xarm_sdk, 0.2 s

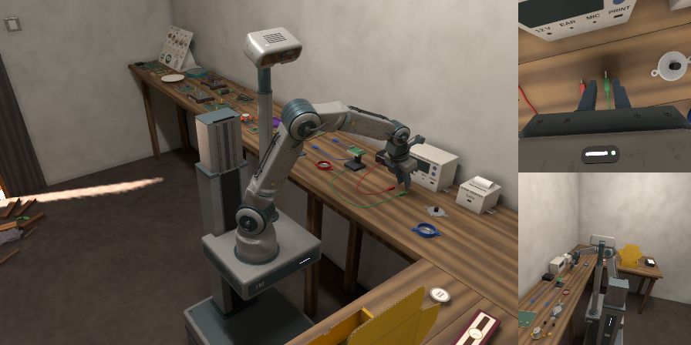R 278 497 53, 6 34 -94, 99 -16 0, 25. Base. Camera 973 -597 802, -72 49 -50, 58 82 -3
arm.set_servo_cartesian([277.7, 497.3, 52.7, 179.8, -20.0, 80.7])
arm.set_gripper_position(194)
base.move(0.0, 0.0, 0.0)

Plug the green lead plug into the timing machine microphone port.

arm.set_servo_cartesian([278.7, 495.1, 41.0, 179.8, -20.0, 80.7])
base.move(-0.1, 0.0, 0.0)
